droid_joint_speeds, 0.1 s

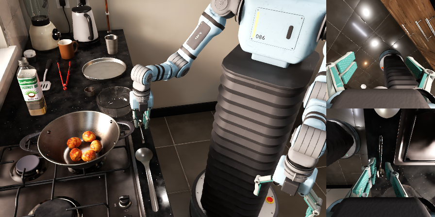R joints 23 24 88 19 -111 -49, 402 -360 49, -1 -7 -100, 72 -69 4, 24. L joints 63 0 41 0 -104 0, 552 212 141, 0 0 -100, 0 -100 0, 120. Torso joints 445. Camera 1098 182 793, -67 -42 -61, -54 84 1

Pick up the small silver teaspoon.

[0.08, -0.11, -0.42, -0.16, 0.18, -0.11, 0.80, -0.01, 0.00, 0.02, 0.00, -0.01, 0.00, 0.00, 0.000]
